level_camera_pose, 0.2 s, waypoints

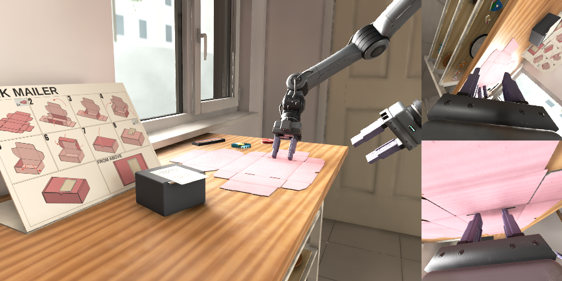R 247 275 1108, -29 79 -55, 89 0 -46, 45. L 367 175 767, -68 64 36, -71 -70 -10, 50. Base. Camera 1034, 0 20 98, 100 0 0
R562569527471579445589500454045 L592544442432564536429430490050 B500500500

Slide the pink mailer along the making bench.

R562570526472579446589500454037
